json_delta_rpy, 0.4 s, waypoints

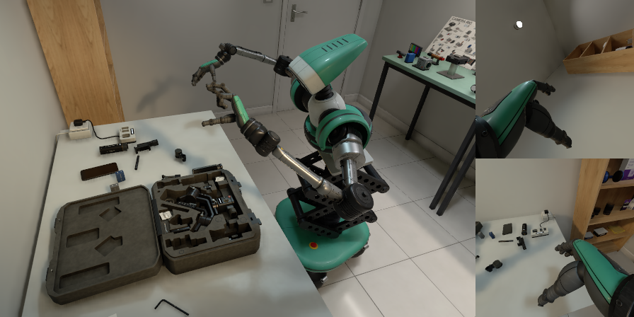R 613 -367 972, 19 57 -80, 94 -33 -1, 96, tips 15 -12 123, 21 106 124, 4 106 125, -13 107 122, -28 104 102. L 617 278 1170, 98 -20 6, 18 69 -70, 96, tips 15 12 123, 24 -105 124, 6 -106 125, -10 -40 66, -22 -39 60. Base. Camera 643 1182 1615, -11 -80 -58, -99 12 2

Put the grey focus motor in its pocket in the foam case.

{"right": {"position": {"x": 0.5, "y": -0.1, "z": -1.1}, "rotation": {"roll": 0.0, "pitch": 0.1, "yaw": 0.0}}, "left": {"position": {"x": 104.0, "y": -52.3, "z": -65.8}, "rotation": {"roll": -57.3, "pitch": 24.8, "yaw": -23.3}, "thumb": {"thumb_x": 0.0, "thumb_y": -0.3, "thumb_z": 0.1}, "index": {"index_x": -0.4, "index_y": -0.1, "index_z": -0.1}, "middle": {"middle_x": -0.5, "middle_y": 0.0, "middle_z": 0.0}, "ring": {"ring_x": -0.1, "ring_y": -0.1, "ring_z": 0.6}, "little": {"little_x": 0.2, "little_y": 0.0, "little_z": -0.2}}}
